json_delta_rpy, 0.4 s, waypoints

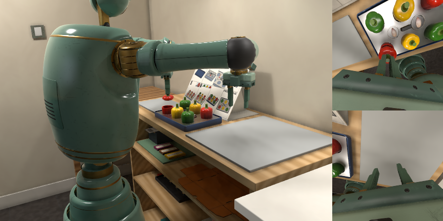R 477 -307 932, -1 0 -100, 34 -94 0, 51. L 424 91 932, -1 1 -100, -65 -76 0, 11. Base. Camera -380 -1092 1244, 53 80 -27, 82 -57 -6

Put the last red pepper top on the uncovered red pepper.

{"right": {"position": {"x": -0.3, "y": -0.1, "z": -0.5}, "rotation": {"roll": 0.1, "pitch": -0.4, "yaw": 0.0}}, "left": {"position": {"x": -2.2, "y": 2.6, "z": -28.3}, "rotation": {"roll": 0.0, "pitch": -0.1, "yaw": -0.1}, "grip": 0.07}, "base": {"forward": -0.2, "left": -0.5, "turn_left": 0.0}}
